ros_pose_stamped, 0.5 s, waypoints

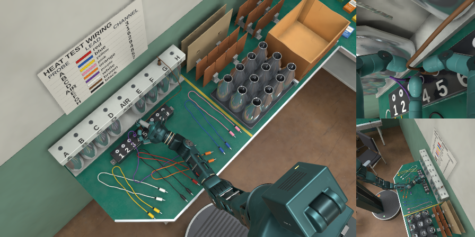R 678 -71 78, 87 16 -46, -45 -9 -89, 23, tips 0 -20 137, 17 10 137, -17 10 136. Base. Camera 190 252 1505, 24 -30 -92, -77 -64 1
pose: {position: {x: 0.6777, y: -0.0712, z: 0.0777}, orientation: {x: -0.657, y: 0.545, z: -0.333, w: 0.400}}
gripper: {position: 0.0229}
thumb: {thumb_x: 0.0000, thumb_y: -0.0200, thumb_z: 0.1365}
index: {index_x: 0.0170, index_y: 0.0098, index_z: 0.1367}
middle: {middle_x: -0.0170, middle_y: 0.0098, middle_z: 0.1364}
base: {forward: 0.0000, left: 0.0000, turn_left: 0.000}

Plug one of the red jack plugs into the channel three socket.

pose: {position: {x: 0.5353, y: -0.0958, z: 0.0661}, orientation: {x: -0.779, y: 0.572, z: -0.144, w: 0.213}}
gripper: {position: 0.0271}
thumb: {thumb_x: 0.0000, thumb_y: -0.0215, thumb_z: 0.1364}
index: {index_x: 0.0181, index_y: 0.0110, index_z: 0.1366}
middle: {middle_x: -0.0180, middle_y: 0.0106, middle_z: 0.1365}
base: {forward: 0.0001, left: 0.0000, turn_left: 0.000}
